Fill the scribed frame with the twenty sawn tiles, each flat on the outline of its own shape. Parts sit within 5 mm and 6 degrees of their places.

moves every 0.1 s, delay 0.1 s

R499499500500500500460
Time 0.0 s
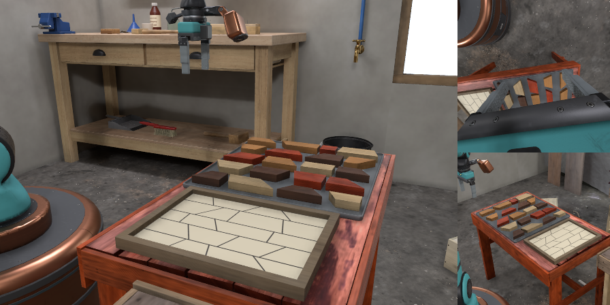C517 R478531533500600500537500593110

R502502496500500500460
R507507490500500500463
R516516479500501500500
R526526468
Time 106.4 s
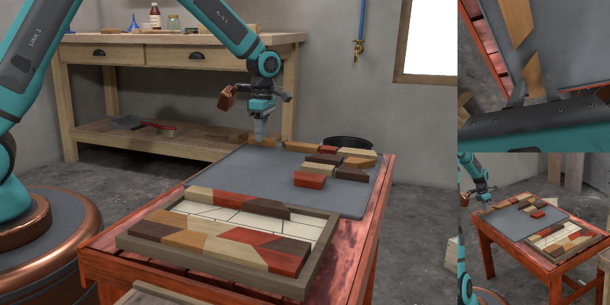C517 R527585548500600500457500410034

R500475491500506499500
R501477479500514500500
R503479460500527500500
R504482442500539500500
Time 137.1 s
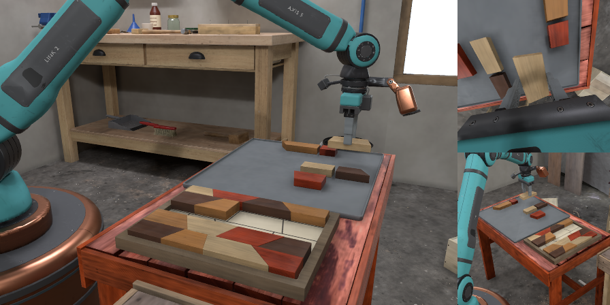C517 R579574500500600501543499590050

R442492429
R442494428
R442495428
R442495428
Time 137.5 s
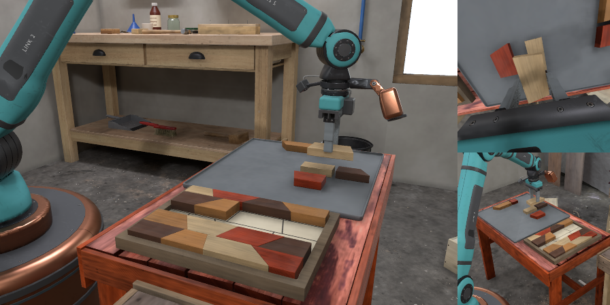C517 R561572477500600501543499590050

R441495428
R441496428
R441497428
R442498428
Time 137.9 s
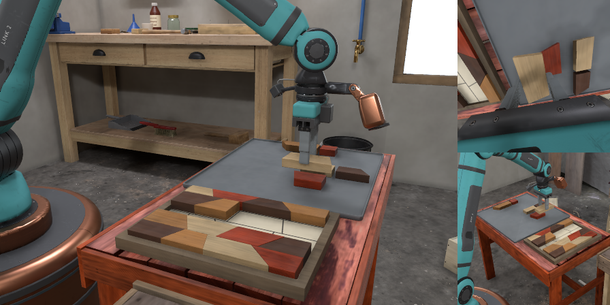C517 R543571453500600501543499590050

R442500428
R445502430
R448505435
R458509448
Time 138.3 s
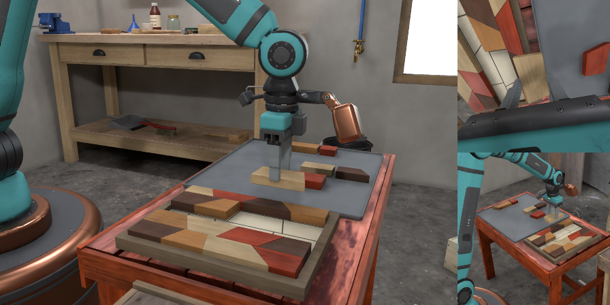C517 R525571430500600501543499590050

R468513461
R482514478
R491513489
R497508497
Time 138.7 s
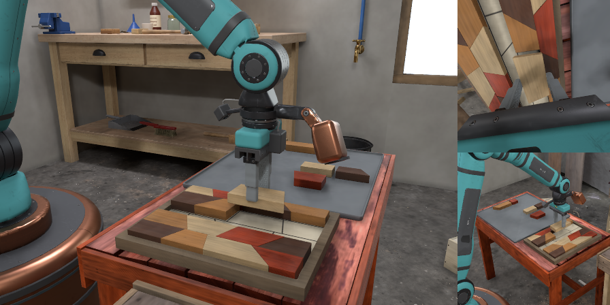C517 R515576418500600501543499590050

hold
hold
R500499500
hold
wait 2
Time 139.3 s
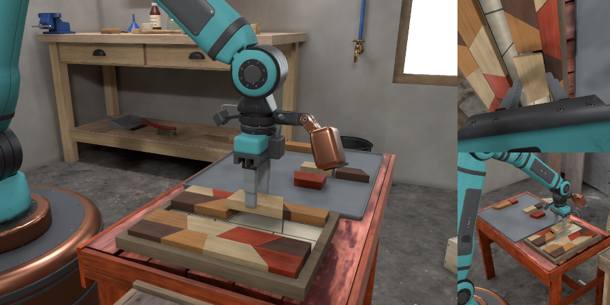C517 R515578417500600500543500590050

hold
R500499501
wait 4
R499502501
R498505501
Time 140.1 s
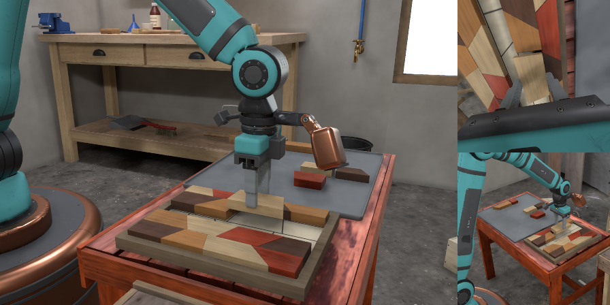C517 R515578417500600500543500590050

R498511501
R499515500
R499514501
R499509502
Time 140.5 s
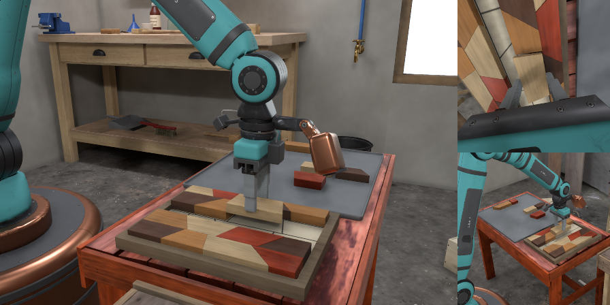C517 R515581417500600500543500590050

R499504503
hold
hold
hold
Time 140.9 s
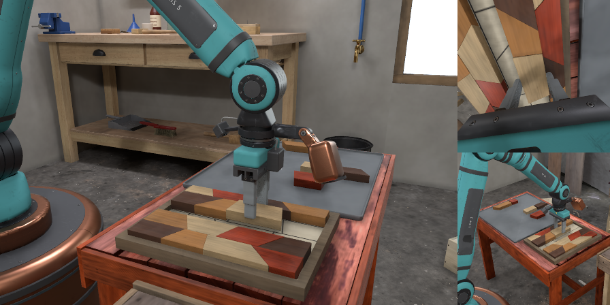C517 R515584418500600500543500590050

hold
R499498501500500500510
R499498501500500500508
hold
R500499500
